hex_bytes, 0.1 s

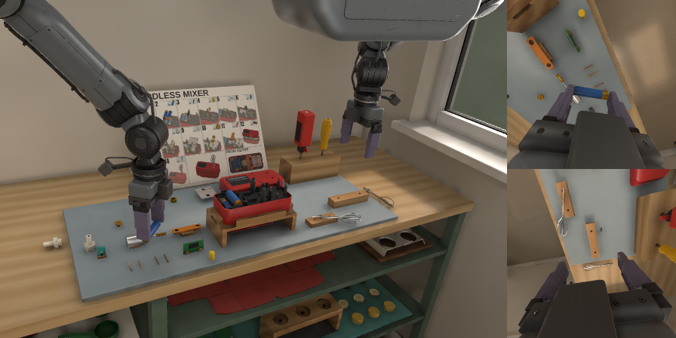R 321 441 1088, 0 100 0, -46 0 89, 94. L -184 535 779, 0 100 0, -20 0 -98, 64. Base. Camera 642, 3 44 90, 100 -7 0

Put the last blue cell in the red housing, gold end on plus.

80080080080080080000084A78779F80280099E68E800800800
